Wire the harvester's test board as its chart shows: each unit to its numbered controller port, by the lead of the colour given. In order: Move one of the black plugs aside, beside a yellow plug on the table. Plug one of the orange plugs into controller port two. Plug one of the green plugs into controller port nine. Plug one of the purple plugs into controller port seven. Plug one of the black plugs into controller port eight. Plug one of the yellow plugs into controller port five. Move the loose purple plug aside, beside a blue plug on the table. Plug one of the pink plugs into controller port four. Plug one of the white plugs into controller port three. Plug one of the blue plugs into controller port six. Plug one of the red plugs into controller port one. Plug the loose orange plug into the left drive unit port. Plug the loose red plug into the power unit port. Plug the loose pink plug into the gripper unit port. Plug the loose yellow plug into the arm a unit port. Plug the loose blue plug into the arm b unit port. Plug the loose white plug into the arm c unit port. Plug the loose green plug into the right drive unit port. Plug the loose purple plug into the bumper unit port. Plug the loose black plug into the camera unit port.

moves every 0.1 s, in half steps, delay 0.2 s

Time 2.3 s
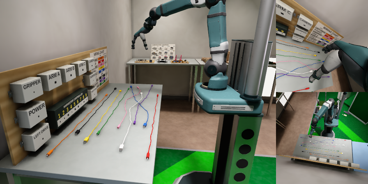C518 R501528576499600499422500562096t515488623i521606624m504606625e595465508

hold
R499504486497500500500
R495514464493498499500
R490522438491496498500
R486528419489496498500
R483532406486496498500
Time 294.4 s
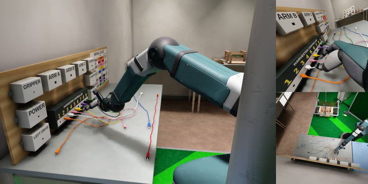C518 R432593477411544514515499599012t515528625i515565625m507544574e520515392

R506492500
hold
hold
R525500498498502499500t500499500i500501500
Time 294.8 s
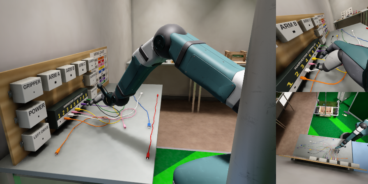C518 R437588476412544515516499599011t515528625i515565625m507544574e523509390

R555500500495506496500
R581498501494510495500
R595500500492512493500
R602500501491512492500
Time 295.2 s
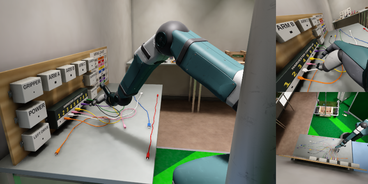C518 R443588476413546516518501598012t515528625i515566625m507544574e525506390

R608500501491514492500
R611500501491514492500
R611500501490516494500
R609500499490516494500
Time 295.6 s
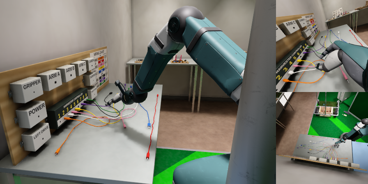C518 R464588476417551521527505596012t515527625i515566625m507544574e534497389

R609500499490516494500
R609500496490516494500
R610500495490516494500
R610500492490516494500
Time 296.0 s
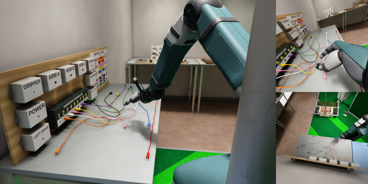C518 R488588476422556527539511592012t515527625i515566625m507544574e544489387

R611500491491518495500
R611500488491518495500
R610500486491518495500
R609500484491518495500
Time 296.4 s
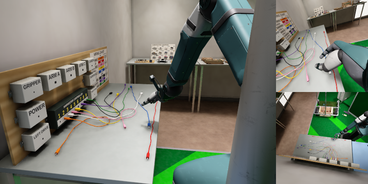C518 R511588474427561532550515585012t515527625i515566625m507544574e554483383

R609502484493520496500
R609502481491520498500
R611500479491522498500
R610500477493522499500
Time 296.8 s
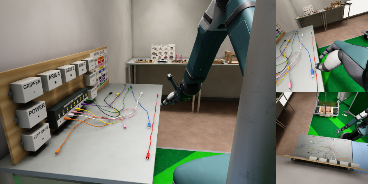C518 R534589470434565538562519576012t515527625i515566625m507544574e562478379

R610500474494522498500
R611502472494522498500
R610502471494522498500
R608502470496524499500
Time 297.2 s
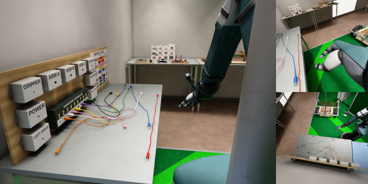C518 R557589465441567544573522564012t515527625i515566625m507544574e570475374

R610500468496524499500
R608500467496524499500
R603500467496524499500
R568502480497516500500
